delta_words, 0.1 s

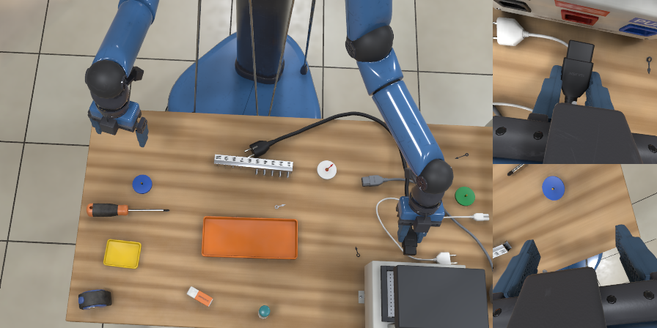R -272 1272 475, -4 99 -13, -95 0 30, 94. L 405 1407 266, -1 92 -39, -100 0 5, 32. Base. Camera 1463, 1 95 30, 100 -1 0

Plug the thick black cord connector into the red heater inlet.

R right 0 tipaway 0 L right 1 up 1 near 2 tipaway 0 close 32 B500500500
